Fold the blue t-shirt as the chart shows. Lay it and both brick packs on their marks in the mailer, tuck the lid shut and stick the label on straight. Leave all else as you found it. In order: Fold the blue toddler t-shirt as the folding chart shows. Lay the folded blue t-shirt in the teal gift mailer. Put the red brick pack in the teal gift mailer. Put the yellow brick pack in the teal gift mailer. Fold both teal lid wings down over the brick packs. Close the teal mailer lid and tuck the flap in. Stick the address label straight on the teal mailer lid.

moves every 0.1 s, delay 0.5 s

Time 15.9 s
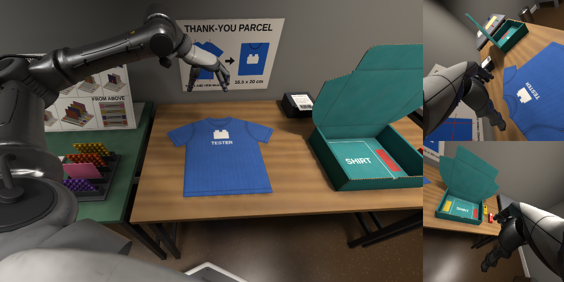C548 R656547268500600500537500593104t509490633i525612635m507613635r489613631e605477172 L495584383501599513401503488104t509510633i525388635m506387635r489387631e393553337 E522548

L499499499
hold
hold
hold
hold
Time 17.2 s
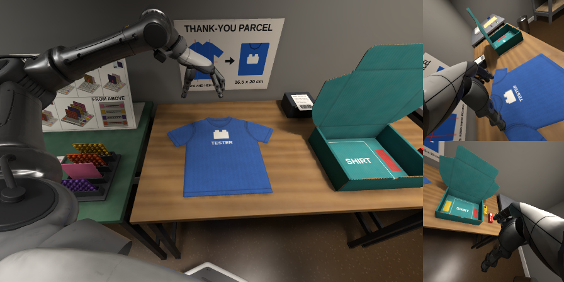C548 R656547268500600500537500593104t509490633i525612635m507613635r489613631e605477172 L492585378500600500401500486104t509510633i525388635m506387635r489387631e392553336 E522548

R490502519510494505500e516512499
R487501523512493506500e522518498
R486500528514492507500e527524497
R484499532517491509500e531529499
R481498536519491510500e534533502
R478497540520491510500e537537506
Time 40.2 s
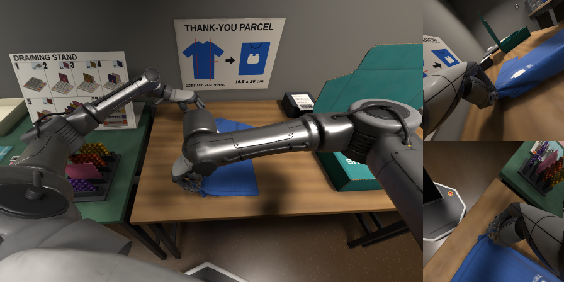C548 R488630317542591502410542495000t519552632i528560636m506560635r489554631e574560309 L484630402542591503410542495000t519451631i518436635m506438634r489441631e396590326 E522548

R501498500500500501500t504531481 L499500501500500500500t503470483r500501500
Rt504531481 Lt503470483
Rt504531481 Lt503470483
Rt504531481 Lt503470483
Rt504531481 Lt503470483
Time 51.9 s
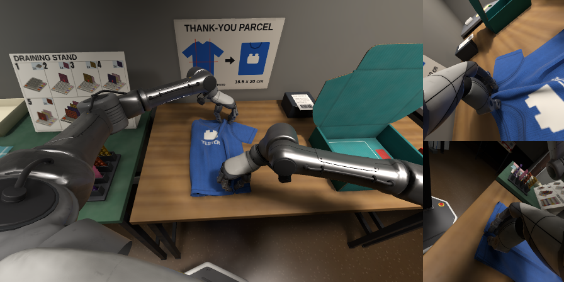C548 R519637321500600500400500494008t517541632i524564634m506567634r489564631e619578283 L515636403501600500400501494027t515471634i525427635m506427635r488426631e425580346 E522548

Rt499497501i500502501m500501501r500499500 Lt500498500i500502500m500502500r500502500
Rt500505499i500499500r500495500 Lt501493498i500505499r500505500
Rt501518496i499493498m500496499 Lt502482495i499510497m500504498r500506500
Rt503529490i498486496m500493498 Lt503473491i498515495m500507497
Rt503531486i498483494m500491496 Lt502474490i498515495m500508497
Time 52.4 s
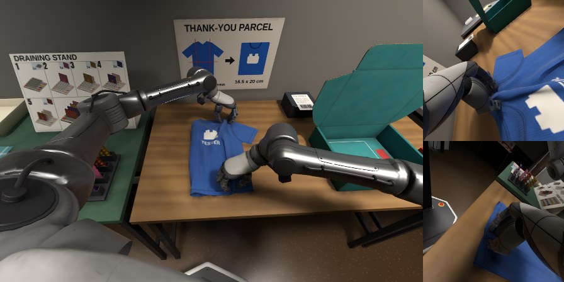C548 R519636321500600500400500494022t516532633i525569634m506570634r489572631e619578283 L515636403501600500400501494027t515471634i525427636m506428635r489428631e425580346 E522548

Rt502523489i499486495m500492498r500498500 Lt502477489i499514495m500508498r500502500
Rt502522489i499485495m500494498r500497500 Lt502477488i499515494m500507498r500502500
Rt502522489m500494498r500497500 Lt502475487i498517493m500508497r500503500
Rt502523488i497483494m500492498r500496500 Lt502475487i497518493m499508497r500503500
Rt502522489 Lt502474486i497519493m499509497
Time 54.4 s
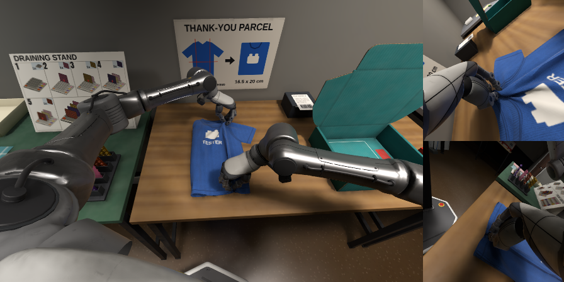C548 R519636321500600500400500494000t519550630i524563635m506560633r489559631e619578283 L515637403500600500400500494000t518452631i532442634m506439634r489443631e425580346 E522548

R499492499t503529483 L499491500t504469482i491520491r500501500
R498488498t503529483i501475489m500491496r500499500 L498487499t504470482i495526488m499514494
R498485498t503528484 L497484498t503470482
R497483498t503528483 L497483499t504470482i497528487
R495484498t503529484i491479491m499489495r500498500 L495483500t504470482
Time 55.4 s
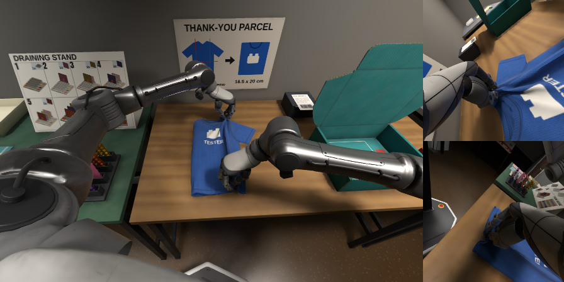C548 R517629320500600500400500494000t519552630i531560635m507560635r489557631e619574285 L514629402500600500400500494000t519450631i525436637m506440635r489445631e422576346 E522548

R489487497t503528483 L488486499t504470482
R489487497t503528483 L488486498t504470482
R489488498t503528483 L488486498t504470482
R489489498t503528483 L488486499t504470482
R489489498t503528483 L489487498t504470482
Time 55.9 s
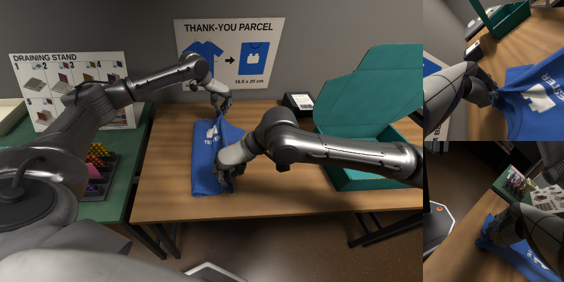C548 R512622320500600500400500494000t519553630i529561636m505559635r489555631e616569289 L508621402500600500400500494000t519450631i525436637m506439635r489446631e416572345 E522548

R489489498t503528483 L489487498t504470482
R489489498t503528483 L488487498t504470482
R489489498t503528483 L487487498t504470482
R489489498t503528483 L488487498t504470482
R489489498t503528483 L488487498t504470482
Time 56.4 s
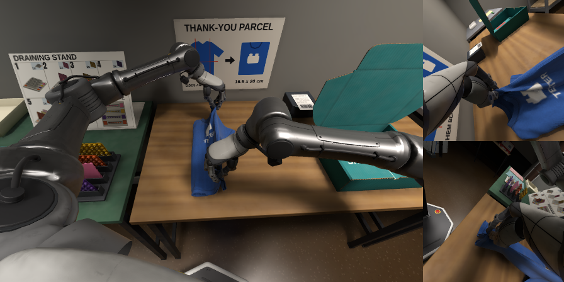C548 R506615319500600499400500494000t519553630i529561636m505559635r489555631e612566293 L501614402500600500400500494000t519450631i525436637m506439635r489446631e411568344 E522548

R489490498t503528483 L488488498t504470482
R488490498t503528483 L487488498t504470482
R488490498t503528483 L486488498t504470482e494490499
R489491498t503528483 L487488498t504470482
R490492498t503528483 L488489498t504470482
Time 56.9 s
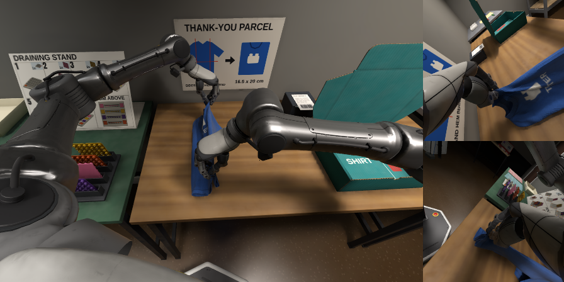C548 R499610319500600500400500494000t519553630i529561636m505559635r489555631e607563296 L495607402500600500400500494000t519450631i525436637m506439635r489446631e406565342 E522548

R491493498t503528483 L490491498t504470482
R493494498t503528483 L492493498t504470482
R495496498t503528483 L494495498t504470482
Rt503528483 L497496499t504470482
R500499499t503528483 Lt504470482
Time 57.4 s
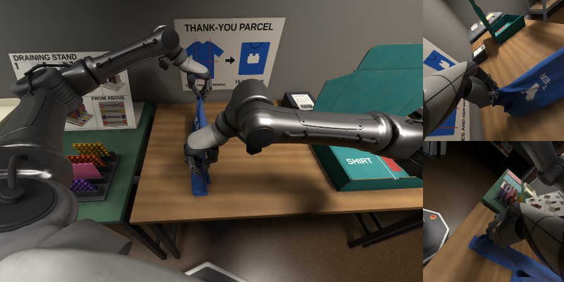C548 R493605319500600499400500494000t519553630i529561636m505559635r489555631e602560300 L487601401501600500400501494000t519450631i525436637m506439635r489446631e401560340 E522548

Rt503528483 Lt504470482
Rt503528483 Lt504470482
R500499498t503528483 Lt504470482
Rt503528483 Lt504470482
Rt503528483 Lt504470482
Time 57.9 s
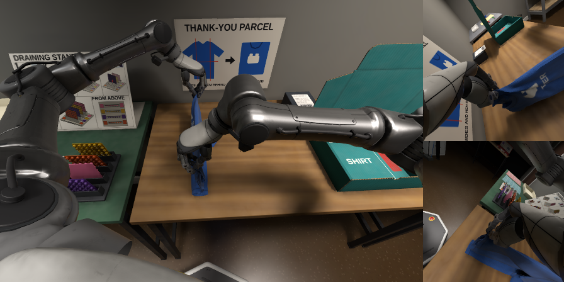C548 R490603318500600500400500494000t519553630i529561636m505559635r489555631e600559301 L484599401500600500400500494000t519450631i525436637m506439635r489446631e399559339 E522548

Rt503528483 Lt504470482
Rt503528483 Lt504470482
Rt503528483 Lt504470482
Rt503528483 Lt504470482
Rt503528483 Lt504470482
Rt503528483 Lt504470482
R500499499t503528483 Lt504470482
R498499499t503528483 L497497498t504470482
R496499499t503528483 L494495498t504470482
R494499498t503528483 L491494498t504470482
R492499498t503528483 L490494498t504470482
R492499498t503528483 L490497498t504470482
R494501498t503528483 L492500498t504470482
R496506498t503528483 L494507498t504470482
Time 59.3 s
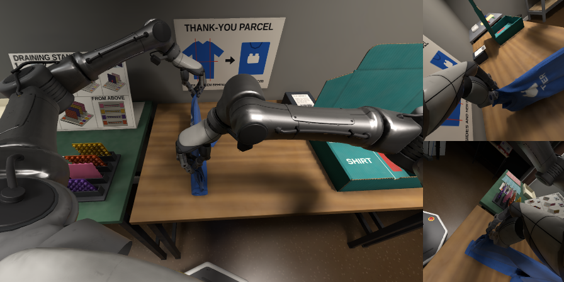C548 R489603319500600499400500494000t519553630i529561636m505559635r489555631e598559302 L482598401500600500400500494000t519450631i525436637m506439635r489446631e398558339 E522548

R498510498t503528483 L497512499t504470482
R500510498t503528483 L499514499t504470482
R501509498t503528483 L501512499500500501500t504470482
R504508498500500501500t503528483 L505510499t504470482
R507507498500500502500t503528483 L509508499500500501500t504470482
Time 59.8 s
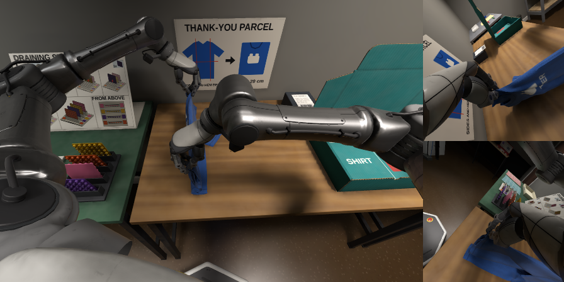C548 R485604318500600500400500494000t519553630i529561636m505559635r489555631e595560303 L478598401500600500400500494000t519450631i525436637m506439635r489446631e395558337 E522548

R510506498501500502500t503528483 L512507499500500502500t504470482
R511506499501500502500t503528483 L514507499500500502500t504470482
R513506499500500502500t503528483 L515506499501500502500t504470482
R514506499499500502500t503528483 L516506499501500503500t504470482
R514505499500500503500t503528483 L517506500500500503500t504470482
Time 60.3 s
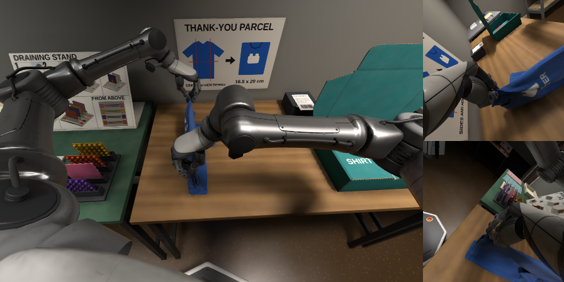C548 R486609318499600499400499494000t519553630i529561636m505559635r489555631e597564301 L479606401499600500400499494000t519450631i525436637m506440635r489446631e396561337 E522548

R514505499500500503500t503528483 L518506500500500503500t504470482
R515506499500500503500t503528483 L517507500500500503500t504470482
R514506499500500503500t503528483 L516507499500500503500t504470482
R513506499499500503500t503528483 L515506499501500503500t504470482
R511507499499500503500t503528483 L514507499501500503500t504470482
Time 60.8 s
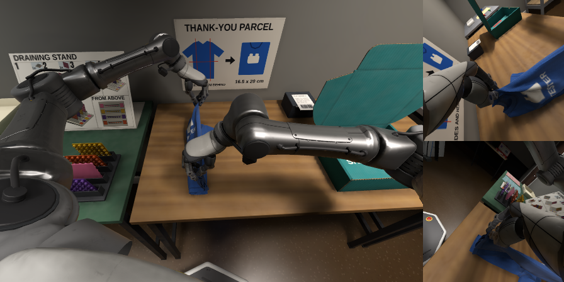C548 R493613318494600500400494494000t519553630i529561636m505559635r489555631e604568297 L487610401495600499400495494000t519450631i525436637m506440635r489446631e403564341 E522548

R511507500500500503500t503528483 L513508499500500504500t504470482
R512508499500500504500t503528483 L513509499500500504500t504469482
R512508499500500504500t503528483 L513508500500500504500t504469482
R512508499500500504500t503528483 L512509499500500504500t504469482
R511508499500500505500t503528483 L512509499501500505500t504469482
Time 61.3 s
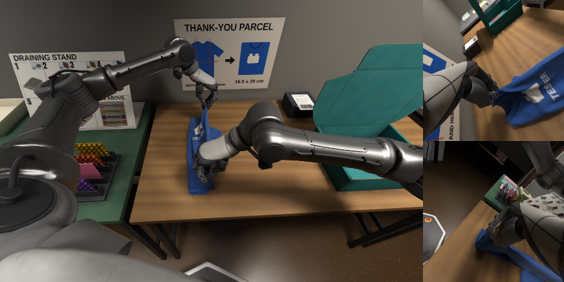C548 R499617319489599499401488494000t519553630i529561636m505559635r489555631e611573291 L495614402489599500401489494000t519450631i525436637m506440635r489446631e411566345 E522548

R511508499500500505500t503528483 L512508499501500505500t504469482e519498507
R512508499500500505500t503528483 L513508499500500505500t504469482e521499507
R512508499500500505500t503528483 L513509500500500505500t504469482
R511509499499500505500t503528483 L513510500500500505500t504469482
R511509499499500505500t503528483 L511510499500500505500t504469482
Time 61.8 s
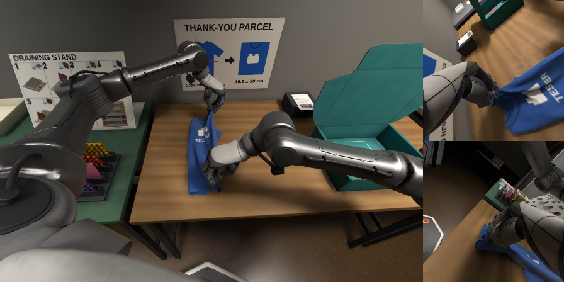C548 R505621319480598499402480494000t519553630i529562636m505559635r489555631e617578284 L501620402480598499402480494000t519450631i525436637m506440635r489446631e419568347 E522548

R511510499500500505500t503528483e508508487 L511510499500500505500t504469482
R511509499500500506500t503528483e507508487 L512509499501500505500t504469482
R511510499500500506500t503528483 L511510499501500506500t504469482
R511510499500500505500t503528483 L511511499500500506500t504469482
R510509499499500505500t503528483 L510509499500501505500t504469482
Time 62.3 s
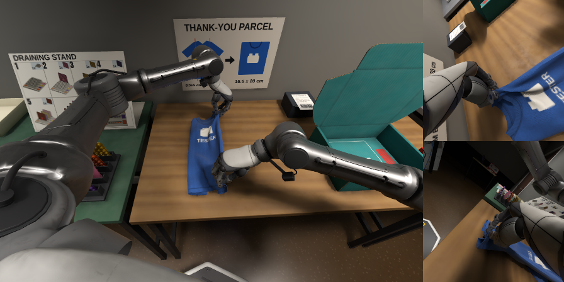C548 R511626319471596498404471494000t519553630i529562636m505559635r489555631e622583277 L507626403471596498404471494000t519450631i525436637m506439635r489446631e429568350 E522548

R508507499499500504500t503528483i492476489 L508507499500501505500t504469482
R506505499500500503500t503528483 L506505499t504469482
R504504499500500502500t503528483 L504503499501500502500t504469482
Rt503528483i494475488 Lt504469482
Rt503528483 L500499499t504469482
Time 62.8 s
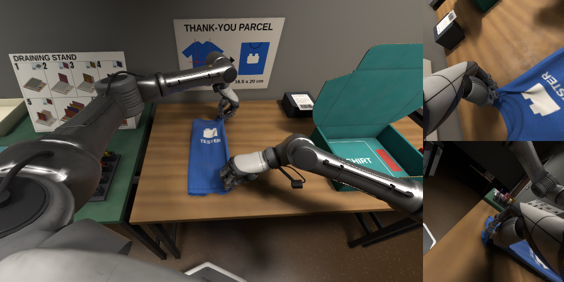C548 R516632319461592497408461495000t519553630i529562636m505559635r489555631e625589269 L513632403461592498408461495000t519450631i525436637m506439635r489446631e440570351 E522548

Rt503528483 L500499499500500500500t504469482
Rt503528483i495474488 Lt504469482
Rt503528483 Lt504469482
Rt503528483 Lt504469482
Rt502523487i495477490m500491495 Lt503474486i496525490m499511495r500499500
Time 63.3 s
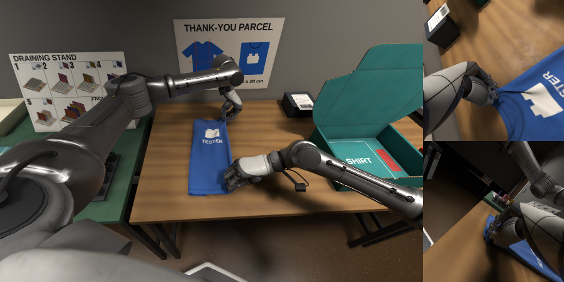C548 R518634320458591497409458495000t519553630i526563636m505559635r489555631e626592267 L514634403458591498409458495000t519450632i525436637m506439635r489446631e444570352 E522548

Rt500508497i497486495m501495498r500503500 L499499499500500499500t500489495i498516494m500507497r500496500
R500499499500500499500t498489503i498498499m501503500r500508500 Lt498508502i498503498m500499499r500491500
Rt498488504i497497499m501501500r500505500 L500499499500500499500t498509503i497502499m501501500r500495500
R500499499501500499500t497484504i498500499m501504500r500506500 Lt498513503i497499499m500498500r500494500
Rt498489502i499499499m500502500r500501500 L499499499500500499500i499499500m500499500r500499500
R500499499500500499500i500504500m500504500r500504500 Lt499506500i499496500m500496500r500496500
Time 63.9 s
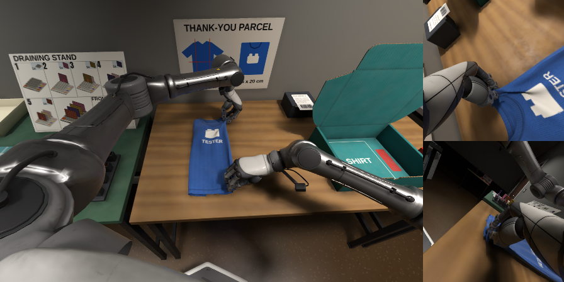C548 R518634320458591497409458495000t519553631i528563636m505559635r489556631e626592267 L514634403458591498409458495000t519450632i529439636m506439636r489445631e443570352 E522548

Rt500501499i500501500m500501500r500501500 L500499499500500499500t500499500i500499500m500499500r500499500
R499499498500500499500t500500499i500504500m500503500r500504500 Lt500501499i500497500m500497500r500496500
Rt500501499i500501500m500501500r500501500 L500499498500500499500t500499500i500499500m500499500r500499500
R500499499500500499500t499497500i500504500m500504500r500504500 Lt499504500i500496500m500496500r500496500
Rt500499500i500502500m500501500r500501500 L499499499500500499500t500501500i500499500m500499500r500499500
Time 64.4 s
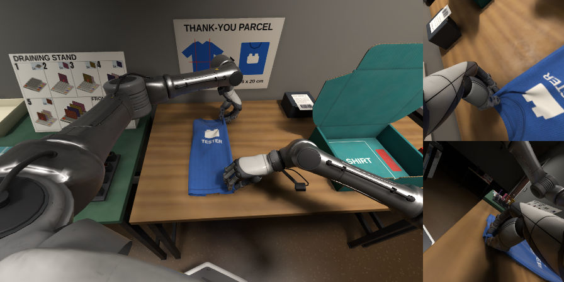C548 R518634320460592498409460495011t516535635i524562635m506563635r489563631e626591268 L514634403460592498409460495010t516464635i524438635m506438635r489437631e443571352 E522548

R500499499501500499500t499496500i500505500m500504500r500504500 Lt499504500i500496500m500496500r500496500
R500499499501500498500t499493500i500507500m500507500r500507500 L500499499500500499500t499506500i500494500m500494500r500494500
Rt499493500 Lt499507500i500493500m500493500r500493500
hold
hold
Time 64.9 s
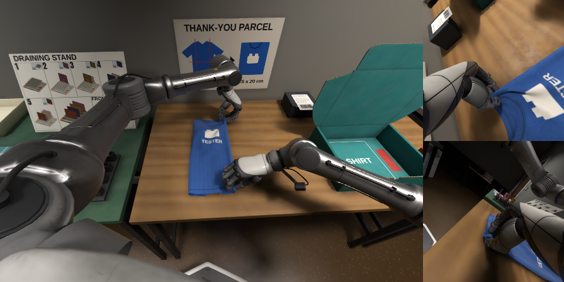C548 R518634320461592497408461495016t516535634i525566635m507567635r489567631e626590268 L514634403461592498408461495016t516465635i524434635m506434635r489433631e442571351 E522548

hold
R501496499500500499500t500499500i500501500m500501500r500501500 L501496499501500498500
R502493499500500497500t500498500i500502500m500502500r500502500 L503492499501500496500t500501500i500499500m500499500r500499500
R503490499500500494500t500498500i500503500m500502500r500502500 L504489499500499494500t500502500i500497500m500497500r500497500
R504487499501500492500t500498500m500502500r500502500 L504487499500500493500t500501500i500499500m500499500r500499500
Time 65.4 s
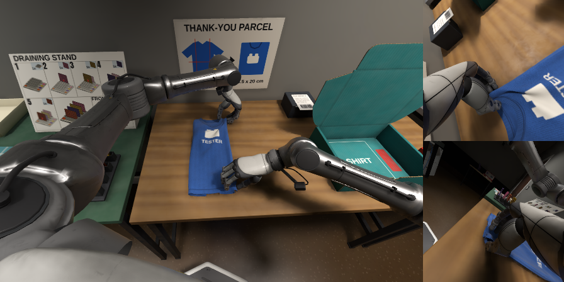C548 R518634320463593498407463494029t515528634i525573635m507574635r489574631e626589269 L515634403462593498408462495029t515472634i524427635m507427635r489426631e442571351 E522548

R505485499501500492500t499497500i500503500m500503500r500503500 L503484499501500492500t499504500i500497500m500497500r500497500
R506483499500500492500m500502500r500502500 L501482499501499491500t500502500i500499500m500499500r500499500
R506482500500501492500t499497500i500503500m500503500r500503500 L500481498500499492500t499504500i500496500m500496500r500496500
R506482500500502492500 L497482497500498492500t500501500i500499500m500499500r500499500
R506483500500503493500t499497500i500503500m500503500r500503500 L496483495500497492500t499504500i500496500m500496500r500496500
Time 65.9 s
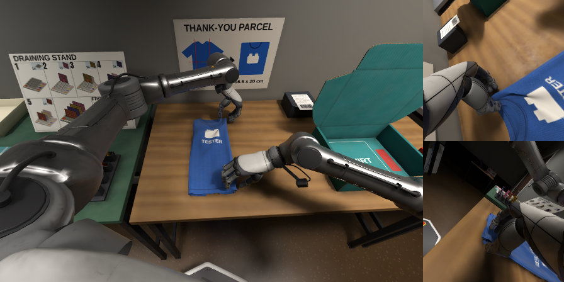C548 R520630320470595498405470494034t515526634i525576635m507576635r489576631e627584271 L517630403470595498405470495033t515474634i524424635m507424635r489424631e439571351 E522548

R506483500500504493500t500498500i500501500e503477506 L495482495501496493500t500501500i500499500m500499500r500499500
R507482500500506493500t499497500i500503500m500503500r500503500e504477504 L494482493501494494500t499504500i500496500m500496500r500496500
R507483501500507494500t500498500i500501500m500501500r500501500 L493483492500493494500t500501500i500499500m500499500r500499500
R507483501500507495500t500497500i500503500m500502500r500502500 L491483492500493494500t499503500i500497500m500497500r500497500
R507483501500508495500i500501500 L489484491501492495500t500501500i500499500m500499500r500499500
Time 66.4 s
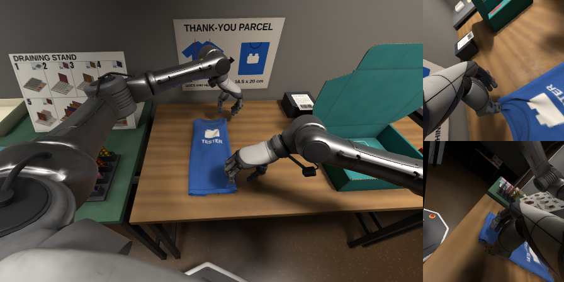C548 R524621320485599499401484497042t514522634i525580635m507580635r489580632e629573275 L517621402485599499401485491040t514477634i524421635m507421635r488420631e430570350 E522548

R506485501500508495500t500498500i500502500m500502500r500502500 L489485491501492496500t500503500i500497500m500497500r500498500
R505487501500507497500 L489487491500492497500t500501500i500499500m500499500r500499500
R504490501500506498500t500499500m500501500 L491490493500494498500t500502500i500498500m500498500r500498500
R504493500500504498500r500501500 L494493494500496499500e491496497
R502497499500502499500 L497496497
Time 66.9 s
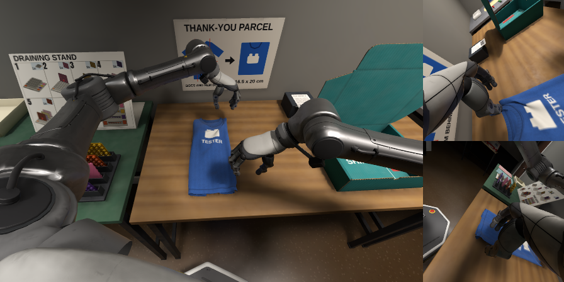C548 R528612321496600500401496511048t513518634i525583635m507583635r489583632e631562276 L513612399496600500402496478047t513481634i525417635m507417635r488417631e417569346 E522548

R501499499
L500499499500500500500
hold
R500498498
R500494498e499495501 L500494498e503496501
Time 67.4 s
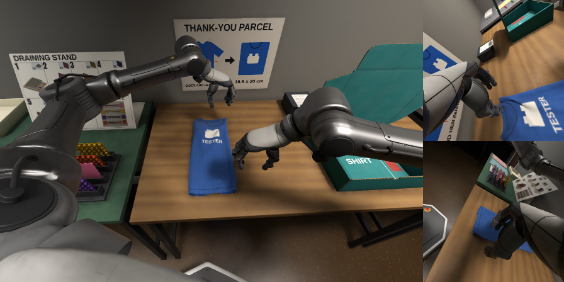C548 R531607322500600500402500520051t513517634i525584635m507584635r489585631e632558276 L509607396500600500405500469051t513483634i525415635m507415635r488415631e410567344 E522548

R500487499e499488501 L500486499e503488501
R500479499e499481501 L500478499e503481501
R500474498e500477501 L501474498e503477501
R500472498e500475501 L501472498e503476502
R500477499e500479501 L500477499e503480501
R500481499e499482500 L500481499e503482501
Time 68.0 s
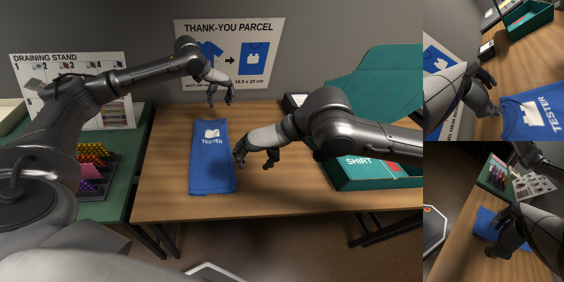C548 R531607322500600500402500520051t513517634i525584635m507584635r489585631e632557276 L509607396500600500405500469051t513483634i525415635m507415635r488415631e410566344 E522548

R500485499e499484500 L501485499e503483500
R500492499 L500492498
hold
L500499499
hold
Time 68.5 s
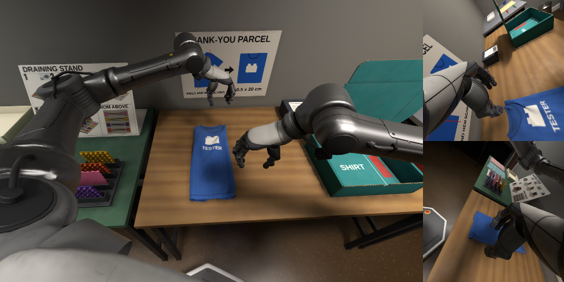C548 R531606322500600500402500520051t513517634i525584635m507584635r489585631e632556276 L509606396500600500405500469051t513483634i525415635m507415635r488415631e410566344 E522548

hold
hold
B499494506
B498483517
B498470530
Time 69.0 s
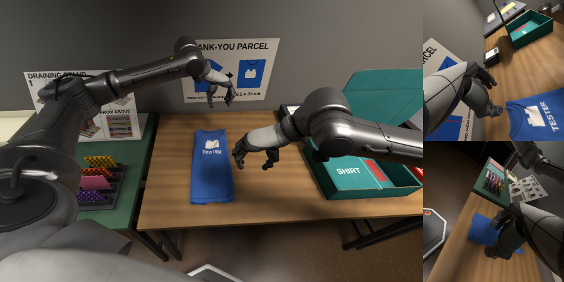C548 R531608322500600500402500520051t513517634i525584635m507584635r489585631e632558276 L509607396500600500405500469051t513483634i525415635m507415635r488415631e410568344 E522548

B497459541
B496449551
B496443557
B496439561
B496438563
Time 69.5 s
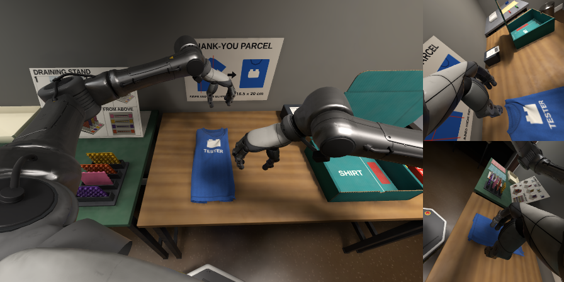C549 R531607322500600500402500520051t513517634i525584635m507584635r489585631e634558275 L509607395500600500405500469051t513483634i525415635m507415635r488415631e412567343 E522548

B497441560
B497445555
B497453548
B497462538
B497474525
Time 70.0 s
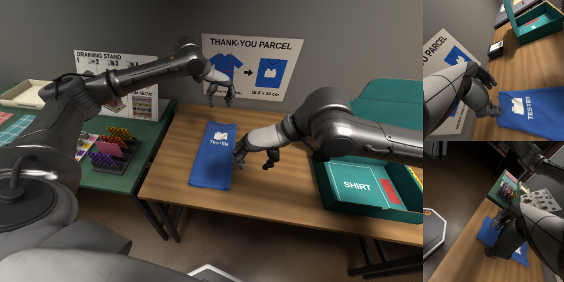C548 R531607322500600500402500520051t513517634i525584635m507584635r489585631e632558276 L509607396500600500405500469051t513483634i525415635m507415635r488415631e410568344 E522548

B498488513
hold
hold
hold
hold
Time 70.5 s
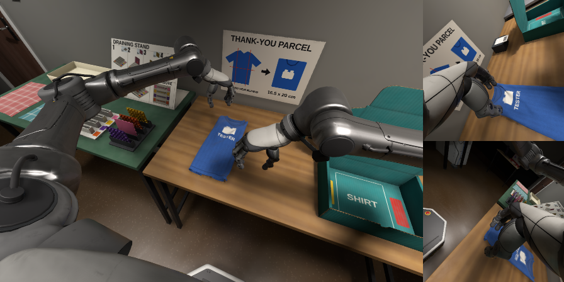C548 R530607322500600500402500520051t513517634i525584635m507584635r489585631e631558277 L508607396500600500405500469051t513483634i525415635m507415635r488415631e409568344 E522548

hold
hold
hold
hold
E496499
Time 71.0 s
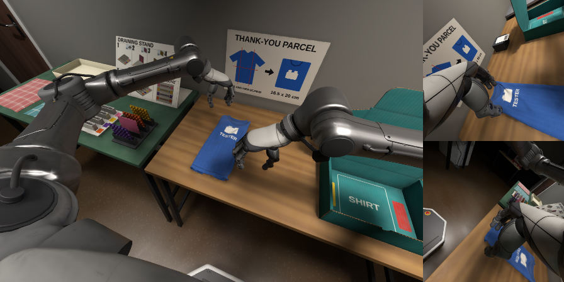C548 R531607322500600500402500520051t513517634i525584635m507584635r489585631e632558276 L509607396500600500405500469051t513483634i525415635m507415635r488415631e410567344 E522548

E481495
E461490
E450488
E460490
hold
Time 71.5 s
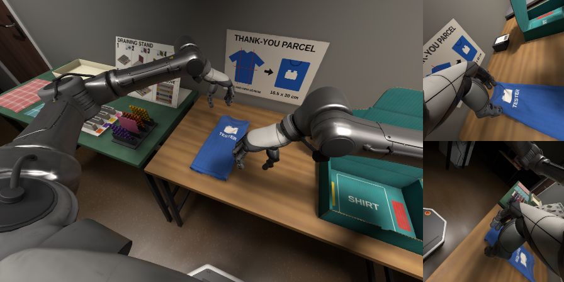C548 R530607322500600500402500520051t513517634i525584635m507584635r489585631e632558276 L508607396500600500405500468051t513483634i525415635m507415635r488415631e410568343 E522548

hold
hold
hold
hold
hold
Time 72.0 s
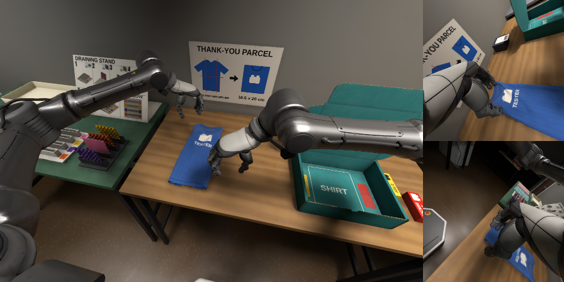C546 R512609326500600500400500500051t513517634i525584635m507584635r489585631e620559300 L476608394500600500413500451051t513483634i525415635m507415635r488415631e389569323 E511545

R501500501500502500500i500501500m500501500 L500500498500499500500
R501500504500505500500t500499500i500502500r500501500 L498501498500497500500t500501500i500499500m500499500r500499500
R500501508500508500500m500501500 L497502498500495500500
R500502511500510500500t500498500m500501500r500502500 L496504498499494499500t500501500
R500503514500512500500i500501500m500501500 L495506498499493499500t500502500i500499500m500499500r500499500
R500504516500514500500t500498500m500502500 L495506498499492499500
R499505517500515500500i500501500r500501500 L495507498499492499500i500498500m500499500r500498500
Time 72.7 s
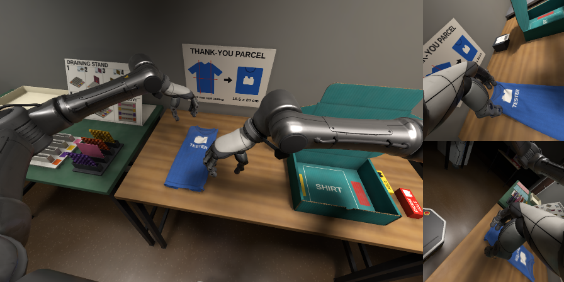C545 R511609327500600500400500503052t513517634i525585635m507585635r489585631e619560301 L474609393500600500415500448052t513483634i525415635m507415635r488415631e388569322 E510545

R499506517500515501500i500501500r500501500 L495507498499492499500t500501500m500499500
R498507516500514501500t500499500i500502500m500501500r500502500 L495508497499492499500t500502500i500498500m500498500r500498500
R498507516500514500500t500498500m500501500 L496508497499493499500
R497507516500515500500m500502500 L496509497499493499500i500499500r500499500
R496508517500515501500i500501500r500501500 L496508498499493499500t500501500i500499500m500499500r500499500
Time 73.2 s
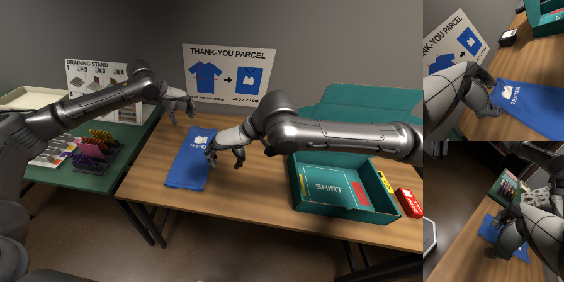C545 R510611335500600499404501527056t513515634i525586635m507587635r489587631e618563302 L471612393502600498423500437055t513485634i525414635m507413635r488413631e385571319 E510545

R497508517499514501500t500499500i500501500r500501500 L497509497499493499500t500501500i500499500m500499500r500499500
R497509517499514501500t500499500i500502500m500501500r500501500 L497509497499493499500t500501500i500499500m500499500r500498500
R496509516500514501500t500499500r500501500 L498509497499493499500t500501500i500499500m500499500
R495509516500515501500t500499500m500501500r500501500 L498510497499493499500t500502500i500498500m500498500
R495510517500515501500t500499500r500501500 L498510497499494499500
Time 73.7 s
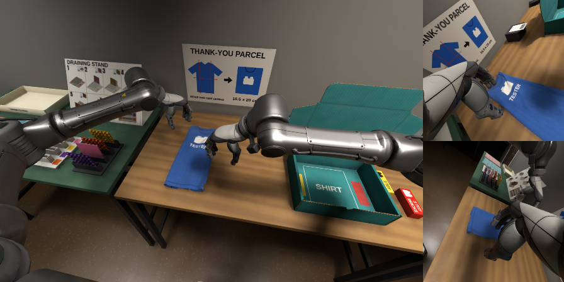C545 R509615345499600497415500552059t512513634i525588635m507589635r489589631e614570303 L468617392505600496432500426059t512487634i525412635m507412635r488411631e383575316 E510545

R496510517500514501500t500499500i500501500m500501500r500501500 L499510497499494498500r500499500
R495510516500514502500t500499500r500501500 L500510497499494498500
R495510517500514502500t500499500m500501500r500501500 L500510496499494499500
R495511517500514502500t500499500 L499511496499494499500
R495512516500515502500t500499500i500501500r500501500 L500511497500495498500t500501500i500499500m500499500
